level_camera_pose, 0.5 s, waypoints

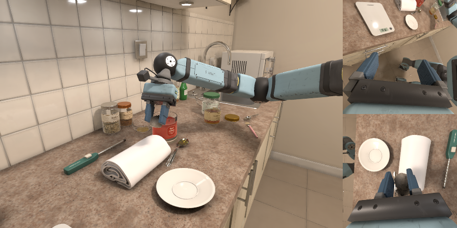R -45 221 552, -16 84 -52, -95 0 30, 32. L 14 115 -78, -8 58 81, 87 -36 34, 94. Camera 372, 0 35 94, 100 0 0
R489555388484584448405500530032 L504529230492558581587464534094

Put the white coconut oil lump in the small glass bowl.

R473555415475583451411500545032
